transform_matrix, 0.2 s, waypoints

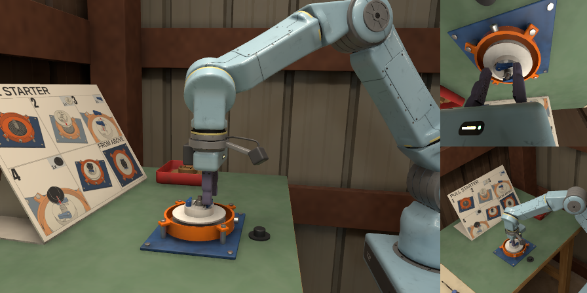R 552 220 76, 0 0 -100, 4 100 0, 40. Base. Camera 445 793 275, 15 -97 -18, -99 -15 3
matrix: -0.999 0.035 0.001 0.552 0.035 0.999 -0.001 0.220 -0.001 -0.001 -1.000 0.076; gripper: 0.040
base: 0.000 0.000 0.000

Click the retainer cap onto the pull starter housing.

matrix: -1.000 0.027 0.000 0.524 0.027 1.000 0.000 0.221 0.000 0.000 -1.000 0.090; gripper: 0.036
